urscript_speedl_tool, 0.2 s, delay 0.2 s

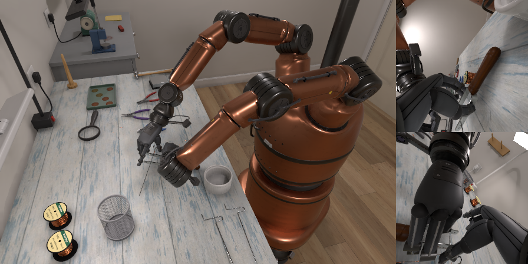R -164 630 634, -12 99 -9, -58 -14 -80, 60, tips 13 -11 103, 13 87 104, 5 37 62, -8 34 55. L -107 652 637, -38 85 35, -15 32 -94, 27, tips 12 -19 105, 20 -58 105, 6 -59 105, -9 -36 47. Camera 683, 0 64 77, 100 0 0

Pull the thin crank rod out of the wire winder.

speedl(in_tool([0.000, 0.000, 0.000, 0.00, 0.00, 0.00]), a=5) # right
rq_move(66) # right
set_thumb([0.000, 0.000, 0.000]) # right
set_index([0.000, 0.000, 0.000]) # right
set_middle([0.000, 0.000, 0.000]) # right
set_ring([0.000, 0.000, 0.000]) # right
speedl(in_tool([0.000, 0.000, 0.000, 0.00, 0.00, 0.00]), a=5) # left
rq_move(219) # left
set_thumb([0.000, 0.000, 0.000]) # left
set_index([0.000, 0.000, 0.000]) # left
set_middle([0.000, 0.000, 0.000]) # left
set_ring([0.000, 0.000, 0.000]) # left
